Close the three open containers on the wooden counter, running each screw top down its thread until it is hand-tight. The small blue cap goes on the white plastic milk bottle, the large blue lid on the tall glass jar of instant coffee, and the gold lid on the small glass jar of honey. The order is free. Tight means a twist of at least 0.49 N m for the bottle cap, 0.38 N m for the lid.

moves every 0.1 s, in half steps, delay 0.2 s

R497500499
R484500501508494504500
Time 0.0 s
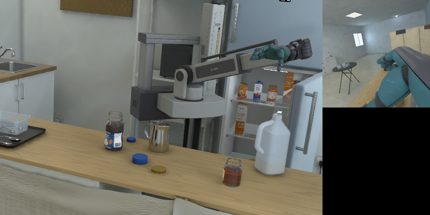C515 R611561691455551426412461526093t515490622i521603619m504605623r487605619l472601598e641559738

R458500506520486508500
R427498507530478513500
R399496506537470515500
R386494498542464520500
R381492491545460523500
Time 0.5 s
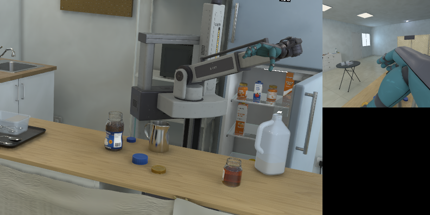C515 R601561692460559430413452509093t515490622i521603619m504605623r487605619l472601598e631558742

R383490484544460525500
R384488481543460528500
R384488480540460527500
R386488479538460525500
R384488481532460521500
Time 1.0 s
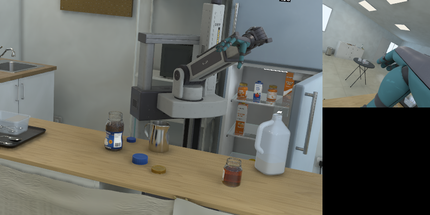C515 R572560689467576444431440459093t515490622i521603619m504605623r487605619l472602598e597553749

R384488486526462515500
R381490491519466506500
R381490497515470499500
R380492508511472494500
R384492519510472492500
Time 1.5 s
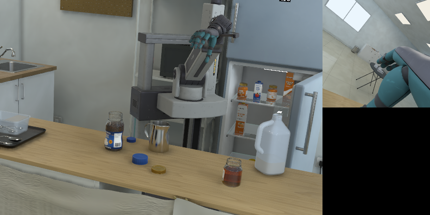C515 R542557686474585454459447426093t515490622i521603619m504605623r487605619l472602598e563546750

R388494531509472495500
R391496540509474497500
R397500551508476497500
R404502559504476499500
R410504566504476501500
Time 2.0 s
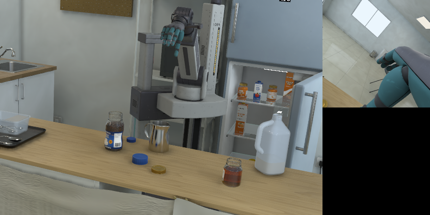C515 R513556694489590457477456413093t515490622i521603619m504605623r487605619l472602598e529541756

R413508569508478499500
R416514572514478497500
R422518576518480498500
R426524577519480500500
R430534576519482500500
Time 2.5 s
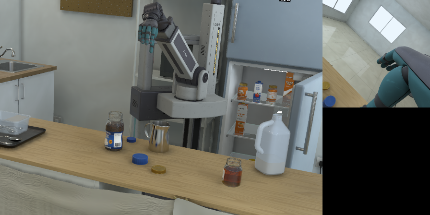C515 R490558712498593462496462408093t515490622i521603619m504605623r487605619l472602598e502540770

R440546568517484501500
R451556556513486500500
R470558537511490501500
R485552520506496500500
R496534506
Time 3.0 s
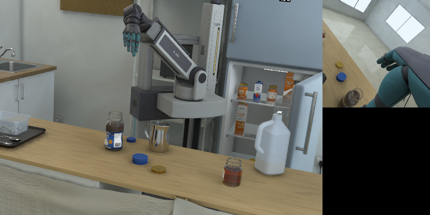C515 R473569730503597474510474404093t515490622i521603619m504605623r487605619l472602598e482543780

R500516500
hold
hold
hold
hold
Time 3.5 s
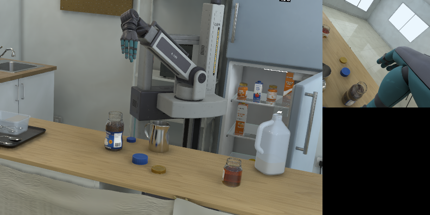C515 R472576732503597476511476404093t515490622i521603619m504605623r487605619l472602598e480549782

hold
R503500495
hold
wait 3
R502504499
R502512499e500514500
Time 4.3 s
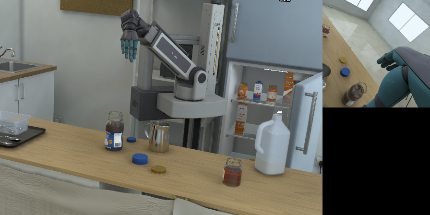C515 R472576731503597476511476404093t515490622i521603619m504605623r487605619l472602598e480548782

R501522497e500522500
R501530497e500530500
R501538497e500538500
R502548499e501548502
R501554497e501552502
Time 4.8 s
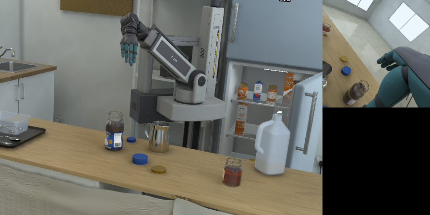C515 R472581732503597476511476404093t515490622i521603619m504605623r487605619l472602598e480553782

R501554497e501552502
R501550497e500550500
R502550499e499550503
R502544499e501544502
R501542497e500542500
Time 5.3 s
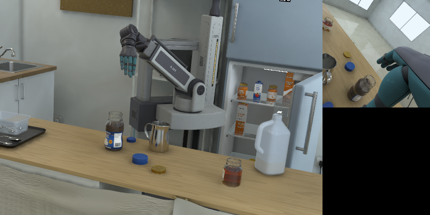C515 R472595731503597476511476404093t515490622i521603619m504605623r487605619l472602598e480566782

R501544497e500544500
R501546497e500546500
R502546499e501546502
R502546499e501546502
R501546497e500546500
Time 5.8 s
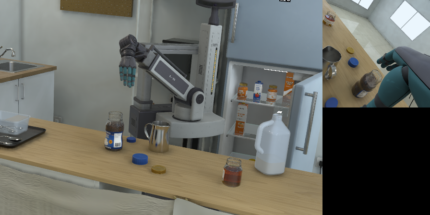C515 R472607731503597476511476404093t515490622i521603619m504605623r487605619l472602598e480578782

R501546497e500546500
R501546497e500546500
R502548499e500548500
R502542499e501542502
R501540497e500540500
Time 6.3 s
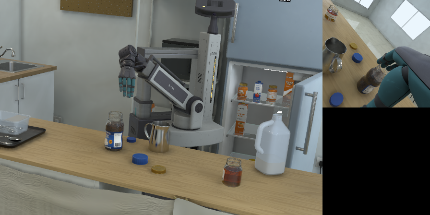C515 R472619731503597476511476404093t515490622i521603619m504605623r487605619l472602598e480590782

R501540497e500540500
R501544497e500544500
R502544499e501544502
R502544499e501544502
R502546499e501546502
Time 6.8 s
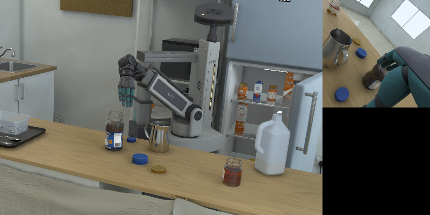C515 R472630731503597476511476404093t515490622i521603619m504605623r487605619l472602598e480602782

R501546497e500546500
R501542497e500542500
R501534497e499536498
R502526499e500528500
R502516499
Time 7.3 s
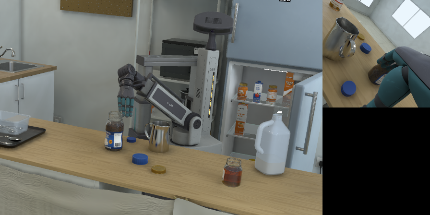C515 R472642731503597476511476404093t515490622i521603619m504605623r487605619l472602598e480613782

hold
hold
hold
hold
hold
Rr500499500
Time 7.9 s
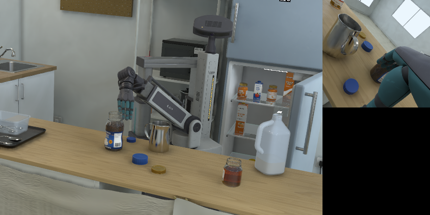C515 R472644732503597476511476404093t515490622i521603619m504605623r487605619l472602598e480617782

Ri501500500m501500500r500482503l500494503
Ri502500500r501452496l501474507
Ri502500500m502500500r502438475l507445495
Rr503448462l509441475
Rr503472463l508459467
Rr501490479l504484479
Rr501497492l503496489
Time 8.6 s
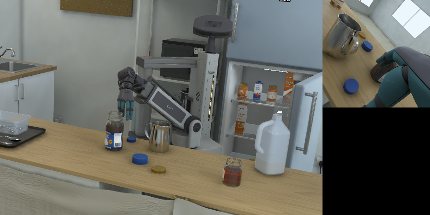C515 R472644732503597476511476404093t515490622i523603619m506605623r489541600l477549597e480617782

R501502497t500502500i500499501m500498500r500499496l502499495
R506512492506500500500t500505500i500496502m500495500
R510524484511500501500t500508500i500493502m500492500
R513536477516500503500t500510500i500491503m500490500
R516546473520500502500t500511500i500490502m500489500
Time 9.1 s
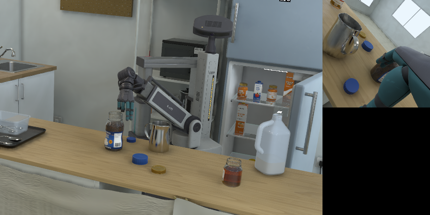C515 R473645731503597477511477403093t515492622i523602620m506603623r491531578l481532571e480618781

R518552471522498501500t500505500m500495500
R516554473522498501500t500504500i500498501m500496500
R513552481518500503500t499500500i500498501m500499500
R507548489513500502500t500506500i500495501m500496500r500499498l501500498
R503536497507500502500t500501500i500499500m500499500r500500499l501500500
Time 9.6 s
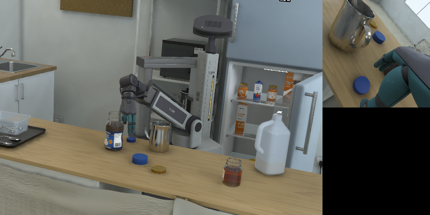C515 R476657726501600494512494401072t515504622i523590622m506591623r491531578l481532571e484622770

R502522499t500503500i500498500m500497500l501500500
R502512499t500498500i500502500m500501500r500500501
R501504497
hold
hold
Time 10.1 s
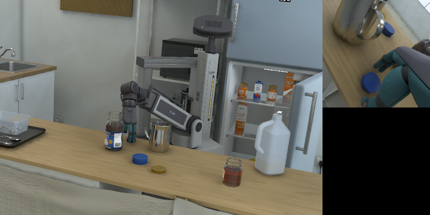C515 R477666725500600500512500401066t515507622i523588623m506588623r491531578l481532570e485628767

hold
R502504499
R502508499
R501510497
R501508497
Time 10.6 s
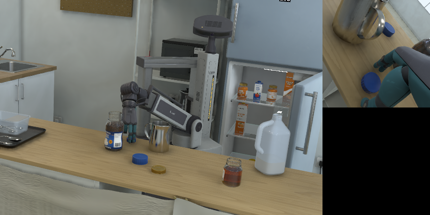C515 R477666725500600500512500401069t515505622i523589623m506590623r491531578l482532570e485628767

R501508497
R501500497
hold
R502500499
hold
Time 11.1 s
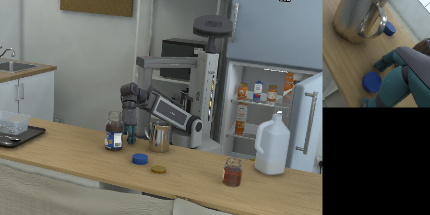C515 R477667724500600500512500401069t515505622i523589623m506590623r491531578l482532570e485629767

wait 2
R500500500t500502500m500498500
R501500502t500506500i500497500m500495500
Rt500505500
Rt500504500i500496500m500495500
Ri500495500m500495500
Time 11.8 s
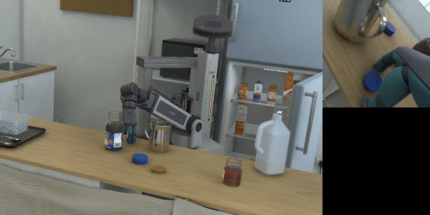C515 R477667725500600500512500401064t515508622i523587623m506587623r491531578l482532570e485629768

Rt500502500i500495500m500495500
Rt500503500i500495500m500495500
Rt500503500i500495500m500495500
Rt500504500i500495500m500495500
Rt500504500i500495500m500495500
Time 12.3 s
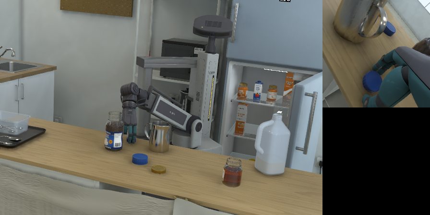C515 R477667725500600500512500401054t515511622i523580623m506579623r491531578l482532570e485629768

Rt500504500i500495500m500495500
Rt500504500i500495500m500495500
Rt500504500i501495500m500495500
Rt500504500i501495500m500495500
R500494500t500505500i500495500m500495500
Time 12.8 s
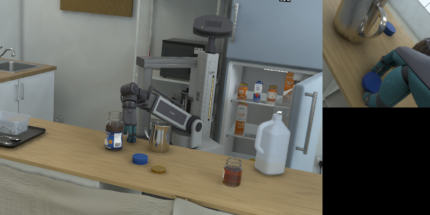C515 R477667725500600500512500401041t515516622i523573623m506572623r491531578l482532570e485629768

R500490500t500501500m500499500
R501490497t500507499m500497499r500500499
R501496497t501514497i499495499m500495498r500499496l501500497
Rt501518496i499493499m500492497l502499496
Ri499493498r500499496
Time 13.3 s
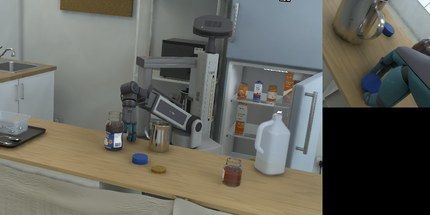C515 R477665725500600500512500401038t515517622i524569623m506569623r491531578l482532570e485628768

Rt501518496i499490498m500490497r500499496l502500496
R502494499r500499496l501499496
R502482499r500499496l501499496e498482501
R501470497r500499496l501499496e498470501
R501460497r500499496l501500496e497460499
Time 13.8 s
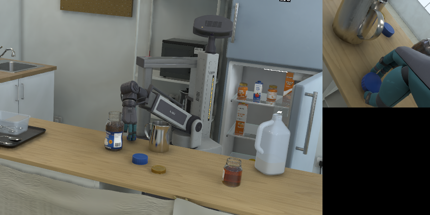C515 R477665725500600500512500401035t515518622i524569623m506568623r492529573l483531563e485627768

R502452499r500499496e498452501
R502442499r500499496l500500498e498444501
R501442497e497442499
R501450497t502518496r500500497l500501499e497450499
R502452499e498452501
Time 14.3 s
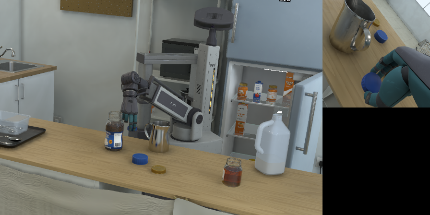C515 R477652725500600500512500401035t515518622i524569623m506568623r492528567l483530558e485616768

R502454499e498454501
R501452497r500501497e498452501
R501454497e497454499
R502452499e498452501
R500452500e498452501
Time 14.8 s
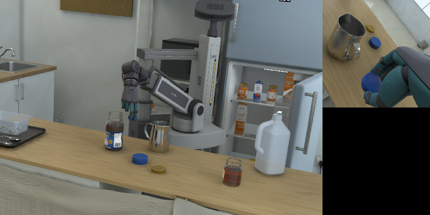C515 R477639725500600500512500401035t515518622i524569623m506568623r492528565l483531557e485603768

R499452498e498452501
R501456497e497456499
R502456499e500456500
R502458499e498458501
R501466497e498464501
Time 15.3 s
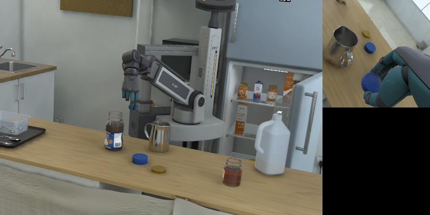C515 R477627725500600500512500401035t515518622i524569623m506568623r492529565l483531557e485591768

R501478497
hold
hold
hold
hold
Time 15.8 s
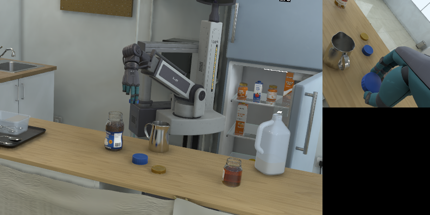C515 R477621725500600500512500401035t515518622i524569623m506568623r492529565l483531557e485584768

hold
R523496486499496498500
R548492474499492498500
R575488458500486500500
R588484448500482500500
R594482439496482499500
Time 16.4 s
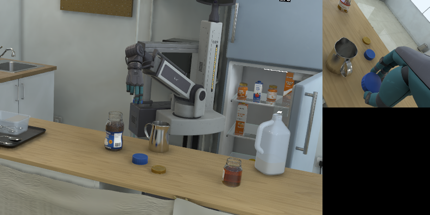C515 R483620722500600500515500401035t515518622i524569623m506568623r492529565l483531557e488583766

R593482438492482496500
R593480438488482496500
R591480436483482493500
R591480436478482490500
R588480435473482490500
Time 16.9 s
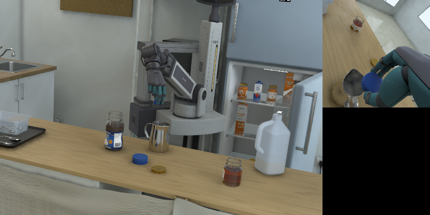C515 R507616707502600494531494405035t515518622i524569623m506568623r492529565l483531557e503580754

R586480436468484487500
R586480436465484484500
R589482437461482479500
R587480438461482479500
R587480438467482482500
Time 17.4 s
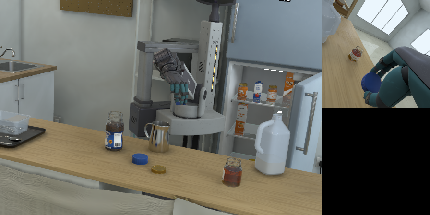C515 R531610690515595471543467416035t515518622i524569623m506568623r492529565l483531557e514583747

R589480437476482485500
R591480438484482489500
R592478440489482493500
R595478443494482496500
R596478445497482497500
